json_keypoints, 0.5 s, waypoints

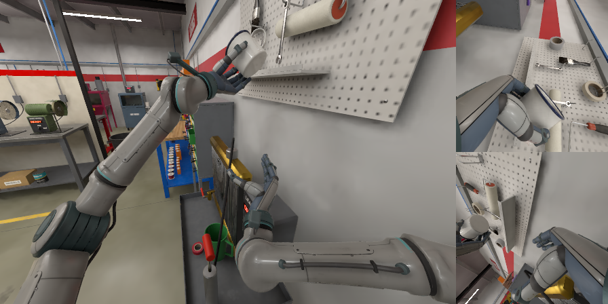R 546 37 612, 70 62 37, 60 -78 17, 93, tips 16 -10 122, 22 103 119, 4 105 123, -13 105 120, -28 102 98. L 662 75 886, 32 -70 64, -92 -6 39, 74, tips 16 -2 123, 21 -92 122, 3 -91 123, -12 -89 119, -28 -92 103. Head 11 23. Camera 141 18 821, 90 18 -39, 19 -98 0
{"right": {"points": [462.7, -37.4, 568.4, 512.4, 80.7, 602.7, 580.3, -7.6, 622.1], "thumb": [15.5, -10.2, 121.8], "index": [21.5, 103.4, 119.0], "middle": [3.7, 105.1, 123.2], "ring": [-12.5, 105.4, 119.5], "little": [-28.2, 101.5, 98.4]}, "left": {"points": [623.9, 159.4, 809.4, 618.9, 72.6, 904.5, 705.4, 78.0, 867.3], "thumb": [16.5, -2.0, 122.9], "index": [20.6, -91.9, 122.1], "middle": [3.4, -90.8, 123.0], "ring": [-12.4, -89.1, 119.0], "little": [-27.6, -91.8, 103.2]}, "head": [0.192, 0.399]}

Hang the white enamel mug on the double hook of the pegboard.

{"right": {"points": [462.3, -37.4, 568.8, 512.0, 80.7, 603.0, 580.0, -7.6, 622.4], "thumb": [15.0, -11.0, 122.2], "middle": [3.8, 105.3, 123.1], "ring": [-12.1, 106.0, 119.6], "little": [-28.2, 101.2, 98.8]}, "left": {"points": [568.8, 88.3, 858.0, 577.3, 26.4, 967.9, 640.8, 7.6, 923.6], "thumb": [17.0, -40.7, 114.9], "index": [20.0, -71.2, 123.1], "middle": [3.8, -73.8, 121.1], "ring": [-11.8, -82.8, 119.0], "little": [-27.6, -91.9, 103.1]}, "head": [0.191, 0.398]}
